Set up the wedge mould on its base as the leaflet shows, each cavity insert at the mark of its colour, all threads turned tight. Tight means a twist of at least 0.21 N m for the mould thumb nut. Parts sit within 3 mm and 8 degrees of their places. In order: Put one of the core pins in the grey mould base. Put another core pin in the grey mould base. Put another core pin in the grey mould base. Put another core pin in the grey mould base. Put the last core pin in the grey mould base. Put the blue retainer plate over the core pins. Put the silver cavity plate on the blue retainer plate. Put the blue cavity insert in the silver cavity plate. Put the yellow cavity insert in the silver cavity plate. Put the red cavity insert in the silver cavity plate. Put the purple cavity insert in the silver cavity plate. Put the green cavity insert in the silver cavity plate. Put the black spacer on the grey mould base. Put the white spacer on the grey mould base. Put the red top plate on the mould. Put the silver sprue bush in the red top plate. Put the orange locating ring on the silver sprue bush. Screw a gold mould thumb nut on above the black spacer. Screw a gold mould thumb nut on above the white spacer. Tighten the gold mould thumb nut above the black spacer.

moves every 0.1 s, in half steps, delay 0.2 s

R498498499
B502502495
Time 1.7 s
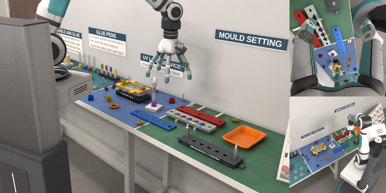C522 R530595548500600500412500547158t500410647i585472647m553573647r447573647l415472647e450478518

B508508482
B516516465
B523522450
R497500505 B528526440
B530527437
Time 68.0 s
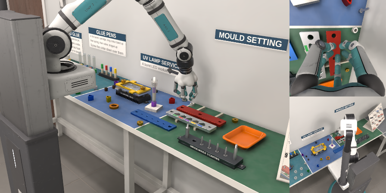C522 R557637593517594529596490475025t500479646i520493647m512516646r488516647l481493647e481501556

R490502616510528492500
R492506592507520493500
R495514564
R498512534
hold
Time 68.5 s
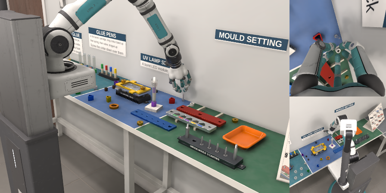C522 R555639623531590530586487451025t500479646i520493647m512516646r488516647l481493647e478506570

hold
hold
hold
hold
R501498496
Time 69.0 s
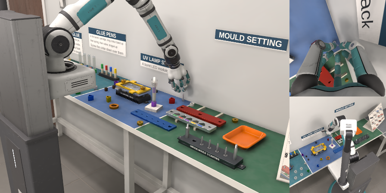C522 R555640626531590530586487451025t500479646i520493647m512516646r488516647l481493647e479507571

hold
hold
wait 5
R502500500i499501500r501499500l501501500
R511508508500502500500t500503500i496501500m498497500r502497500l504502500
R518520513t500501500i497501499m498498499r502497499l503501499
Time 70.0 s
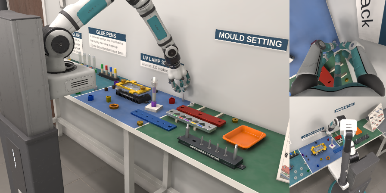C522 R555640626531590530586487451025t500479646i520493647m512516646r488516647l481493647e479507571

R512536510t500505498i492503496m495494497r505493496l508503496
R504544503t500502500i499501500m499499500r501499500l501500500
R498536498t500501499i497501499m499498499r502498499l502501499
R498522498t500504498i494502497m497495497r504495497l506502497
R498508498t500500501i501499501m501501501r499502501l498499501
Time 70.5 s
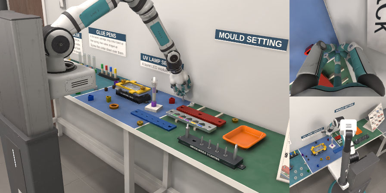C522 R558649628531590530586487450016t500483646i515495646m509513645r491512646l486495646e483514574

Rt500501500i498501499m499499499r501498499l502501499
Rt500504498i494502497m496495497r504494497l506502497
Rt500499501i502499501m501502501r499502501l498499501
Ri505498503m502503503r497504503l495499503
Ri507498503m503505503r496506503l494498503
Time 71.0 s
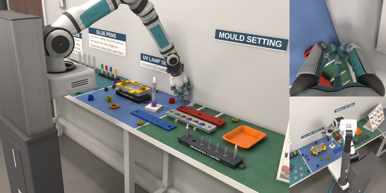C522 R558650628531590530586487450008t500486644i511496644m507509644r494509644l489496644e483515574

Rt500500501i501500502m501501502r500500502l499500502
Rt500505500i496502500m498497500r503496500l504501500
Rt500505500m497496500
Rt500505500i495502500m497495500l505502500
Rt500502499i495501498m498497498r503496498l504502498
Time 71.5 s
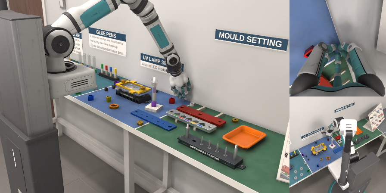C522 R558650628531590530586487450012t500486647i514496647m509512647r492511647l486495647e483515574

Rt500501500i499500500m499499500r501499500l501500500
Rt500502499i497501498m498497498r501498498l503501498
Rt500504498i494502497m496495497r503496497l506502497
R498494498t500501500i499500500m499500500r500499500l501500500
R498478498t500501499i498501499m499499499r501499499l502500499
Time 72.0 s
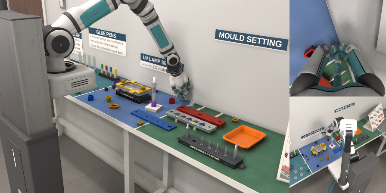C522 R558650628531590530586487450005t500489646i510497646m506508646r494508646l490497646e483515574

R500458498t500505497i492502496m496494496r505494496l507502496
R499438494500496500500t500509495i487504492m492489492r508489492l513504492
R499428480500492502500t500510495i486504491m492489492r509489492l514505491
R498432451497486504500t500509495r508489492
R499444423495482503500
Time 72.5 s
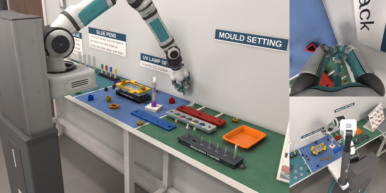C522 R558640627531590530587487452002t500490646i509497646m505507645r495507645l491497646e481510572

R500464396495478505500t500508495i488504492m493491493r507490492l512504492
R499480378493474505500i489504493m494491494r507491493l511504493
R500492372491470505500
R497496374491468507500
R499498374491468507500
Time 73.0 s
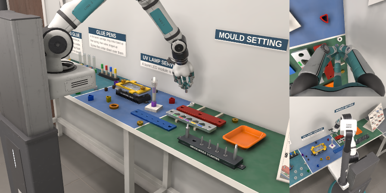C522 R557630598520593531596488474002t500491646i509497646m505507645r495507645l491497646e478498554

R497500374489466504500
R498500372489466504500
R497500374489466504500
R497500374489466502500
R497498374488466500500
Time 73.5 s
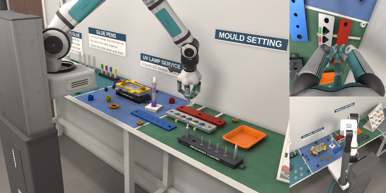C522 R557630563506596527599492507002t500491645i509497646m505507645r495507645l491497646e481497539

R497498374488468500500t500507496r506490493l511503493
R497502376490470500500
R497510376490472500500
R496518384490476500500
R498534406492482499500
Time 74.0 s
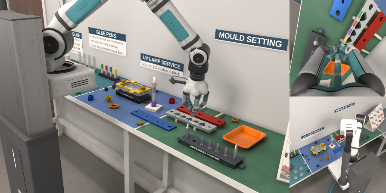C522 R556631528499598519593494536002t500491646i509497646m505507645r495507645l491497646e483499525

R497548437494486499500i489503493
R498554467496492499500
R498546489r507491493
R498524500498500500500m495492494l510504493
hold
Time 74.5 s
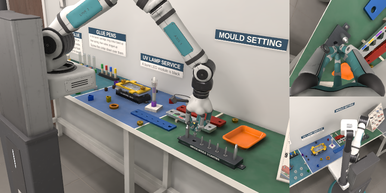C522 R556643513497599515588495547002t500491646i509497646m505507645r495507645l491497646e489507518

R498498500
hold
Rm494491494r507490493l511504493
Ri488504492r507490492
R495498503
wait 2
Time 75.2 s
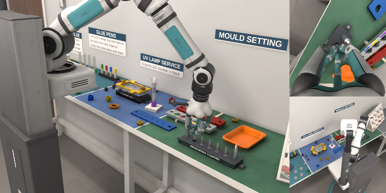C522 R556644513497599515588496547002t500491646i509497646m505507645r495507645l491497645e489508518

Rt500508495r507489492
Rl512504492
Rm494490493
R498500500i487504492
R498504500m493490493
R496508499
R496508499
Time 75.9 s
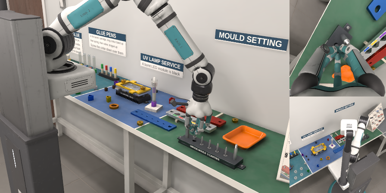C522 R556644513497599515588496547002t500491645i508497646m505507645r495507645l491497645e489508518

R496508501
R498510502
R496512501
R495512503
R498496502
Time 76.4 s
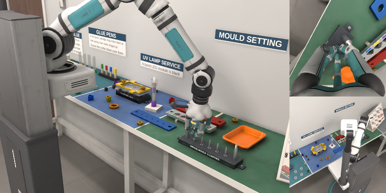C522 R556647512497599515588496547002t500491646i508497646m505507645r494507645l491497645e491510517

R497492504
hold
hold
hold
hold
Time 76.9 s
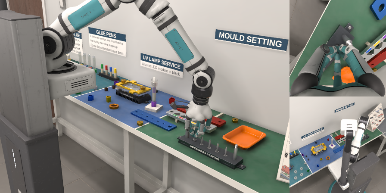C522 R556647512497599515588496547002t500491646i508497646m505507645r494507645l491497645e490510518

R495494505
R495492505
R495492503t499509495i489505492m495491494r508489492l513504492
hold
hold
hold
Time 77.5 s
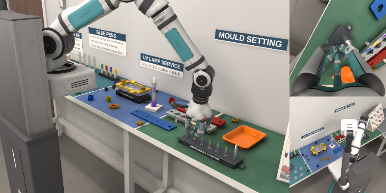C522 R556646513497599515588496547002t500491646i508497646m505507645r494507645l491497645e490509518

hold
hold
Rt499508495m495492494r508490492l512504492
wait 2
R496498501
Rt499508495m494491494r508488491l513504492
R494500501
R494504501
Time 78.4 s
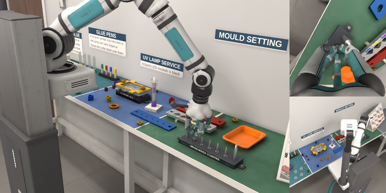C522 R556646513497599515588496547002t500491645i508498645m505507645r494507645l491497645e490509518

R496506501
R495508503t499508495m495490494
R495510503t499509495
R498496502t499509495
Rt499509495
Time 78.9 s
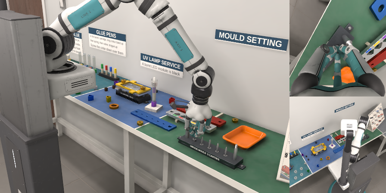C522 R556647512497599515588495547002t500491645i508497645m505507645r494507645l491497645e490510517

Rt499509495i488505492
Rt499509495
Rt499509495
Rt499509495
R495498503t499508495i489505492m495492494r508489492l512504492
R495494503t499508496i490505493l512504493
R495492503t499507495m495493495r507490492l511504493
R495492503t499507495
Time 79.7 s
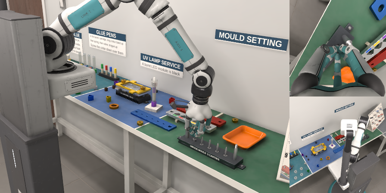C522 R556646512497599515588496547002t500491646i508497645m505507645r494507645l491497645e490509518

Rt498507496i491504494r507490493
Rt498508496i489505493m495491495r508489492l513504492
Rt498509495i488505492m495491494r508488491
Rt498509495
Rt498508495i489505492r508489491
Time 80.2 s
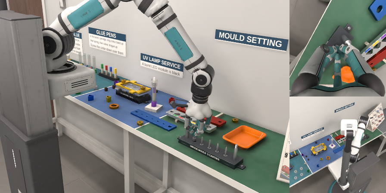C522 R555645513497599515588496547002t500491646i508497646m505507645r494507645l491497646e490508518

Rt498508495i490505493m495492494r508489492l512504492
Rt498508495m495492495r508490492
Rt498508495
Rt498508495i489505493m495492494r508489491
R498498502500498500500t498508495m495491494l513504492
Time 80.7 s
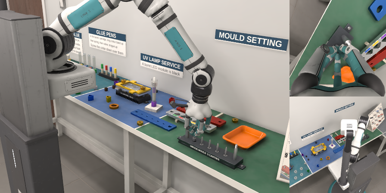C522 R555645513497599515588496547002t500491645i508497646m505507645r494507645l491497645e490508518

R498498502500494500500t498508495r508488491
R498500502500490500500t498508495i488505492m494491494
R498500502500488500500t498509495
R498498502500488498500t498509495
R498498500498488498500t498509495
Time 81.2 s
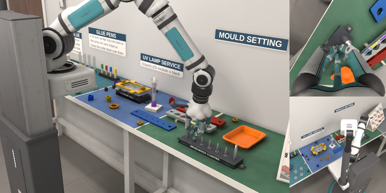C522 R556646513496599515585496553002t500491645i508498646m505507645r495507645l491497645e490509518

R498498500498488500500t498508495
R498498500500488500500t498508495
R498500500500488500500t498508495i488504492m495491494r508489492
R498500500500488500500t498508495
R498498500500488500500t498508495
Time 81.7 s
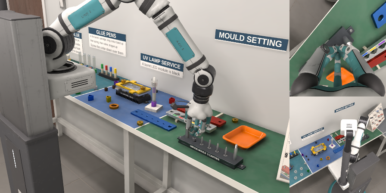C522 R556646513495599514578496562002t500491645i508498646m505507645r495507645l491497645e490510518

R498498500500488500500t498508495
R498500502500490500500t498508495m494491494r508488491
R498502502500494500500t498508495
R498504500t498508495
R498506500t498508495m494491493l513505491
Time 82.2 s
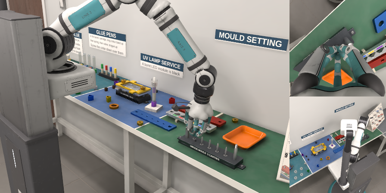C522 R556646513493599513572496569002t500491645i509497646m505507645r495507645l491497645e491510518

R496506499t498508495
R496504501t498508495
R498504502t498508496
Rt498508496
Rt498508496m494491494l513504492
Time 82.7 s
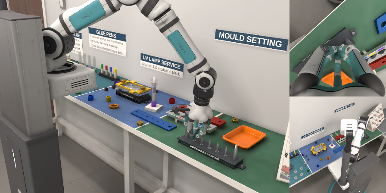C522 R556649513493599513572496569002t500491645i509497646m505507645r495507645l491498645e492512518

R496498499t498508495
Rt498508495r508489491l512504492
Rt498508495m495492494r508489492
Rt498506496i490504493m495493495r506491493l510503493
Rt499503499i496502498m498497499r503496498l504501498
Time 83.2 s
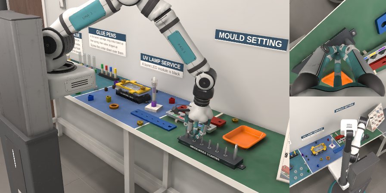C522 R556649513493599513572496569002t500491645i509498646m506507645r495507645l491497645e492512518

Rt500499500i500499500m500500501r499500500l499500500
Rm500501500
Ri501500500m500500499r499500500
Rt500499500m501501499r500501500l499500500
Rt500498499i502500499m502502499r499502499l498499499
Rt500493500i507498500m504505500r496506500l493498500
Rt500492501i510497500m504506501r495508501l492497501
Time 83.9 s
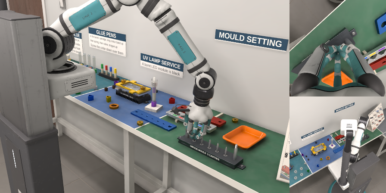C522 R556649513493599513572496569007t500488646i511497646m507509646r493509646l489497645e492512518

Ri511496500m504506501r496506501
Ri510497501
Ri505499501
Rt500499500
R498490502i501502501
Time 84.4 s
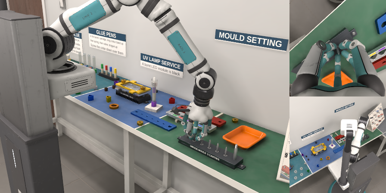C522 R556649513493599513572496569023t500481647i521492646m512516646r489516646l481494646e492512518

R498480502
R498482500
Ri499503500
hold
Ri498503500
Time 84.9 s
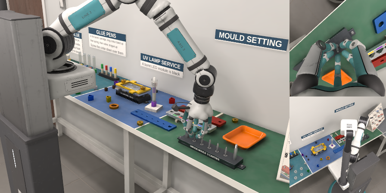C522 R556646513493599513572496569024t500480647i522493647m512516646r489516646l481494646e491510518

Ri498501500
Rt500493503i505499502m504506503r496506503l490497504
Rt500473507i537488507m516522507r483522507l469490507
Rt500453505i571477497m530541505r470541505l435479500
Rt500444498i574477488m531543500r468543500l422474483
Rt500458494i559482476m527537494r473537494l438480477
Rt500474493i529491482m516522493
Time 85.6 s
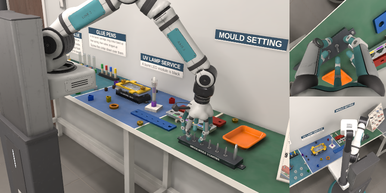C522 R556646513493599513572496569093t500444654i567478653m532544654r468544654l438480654e491511518

Ri516495488l484495488
Ri508497493
Rt500499500
R498494502t500507500i501500499m499499500r501499499
R498478502t500511500m497496500r503496499
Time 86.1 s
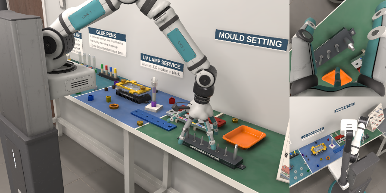C522 R556646513493599513572496569158t500409646i612463630m553573647r447572647l387464629e491510518

R496462501500502498500t500513500m495493500r505494499
R488454510500510498500t500510500m494492500r505493500
R482452519498522500500t500507500m494492500r506492500
R474458532498540500500t500505500m494492500r506492500
R467468541498556500500t500504500m494491500r507491500
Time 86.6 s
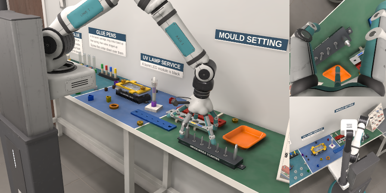C522 R554638514495599514576495565141t500424647i611464631m547564647r453565647l387463629e486503520

R464478543498562500500t500505500m493491500r507491500
R466486543498562500500t500506500m493491500r507491500
R467490541498562502500t500507500m493491500r507491500
R467494539498562502500t500507500m493491500r507491500
R469496537498562502500t500507500m493491500r507490500
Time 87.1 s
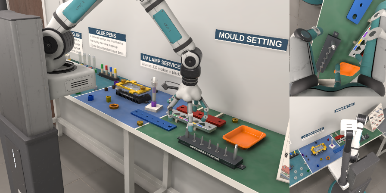C522 R547632524501599512597496523116t500431647i611464631m538553647r462553647l387463629e478495525

R471496538498562502500t500508500m493491500r507490500
R472496536498562502500t500508500m494491500r506491500
R472498534498562502500t500508500m497496500r503496500
R472498534498562502500t500509500m498496500r502497500
R474498534500562502500t500510500
